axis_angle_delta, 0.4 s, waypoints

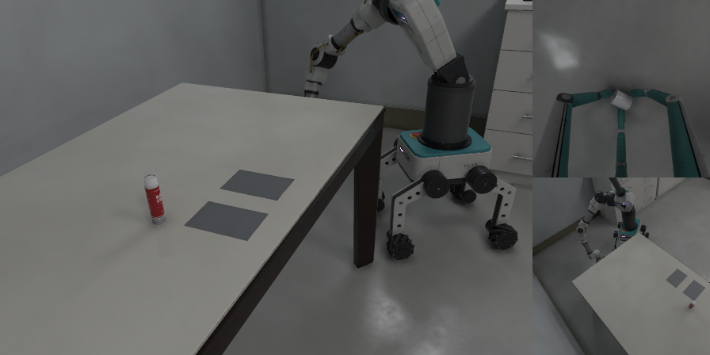R 467 -294 17, 10 2 -99, 96 25 10, 39, tips 0 -26 199, 22 13 199, -22 13 199. Base. Camera 757 1560 1194, -4 -87 -50, -100 8 -6

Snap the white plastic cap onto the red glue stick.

position: 0.0 0.0 0.0; gripper: 3.0; thumb: 0.0 0.6 0.0; index: -0.4 -0.2 0.1; middle: 0.4 -0.2 0.1
base: 0.0 0.0 0.0
